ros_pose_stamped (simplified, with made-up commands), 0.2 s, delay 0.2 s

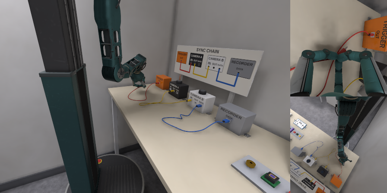R 283 328 51, 45 40 -80, 89 -25 38, 2, tips 0 -11 137, 4 3 134, -10 6 137. Base. Camera 129 -652 377, 16 91 -38, 99 -16 4
pose: {position: {x: 0.2830, y: 0.3277, z: 0.0512}, orientation: {x: -0.725, y: -0.612, z: -0.315, w: 0.007}}
gripper: {position: 0.0022}
thumb: {thumb_x: 0.0000, thumb_y: -0.0113, thumb_z: 0.1369}
index: {index_x: 0.0044, index_y: 0.0026, index_z: 0.1336}
middle: {middle_x: -0.0102, middle_y: 0.0059, middle_z: 0.1366}
base: {forward: 0.0000, left: 0.0000, turn_left: 0.000}

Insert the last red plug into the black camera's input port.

pose: {position: {x: 0.3794, y: 0.2659, z: 0.0594}, orientation: {x: -0.809, y: -0.470, z: -0.312, w: -0.166}}
gripper: {position: 0.0000}
thumb: {thumb_x: 0.0000, thumb_y: -0.0053, thumb_z: 0.1329}
index: {index_x: 0.0004, index_y: 0.0005, index_z: 0.1317}
middle: {middle_x: -0.0022, middle_y: 0.0019, middle_z: 0.1316}
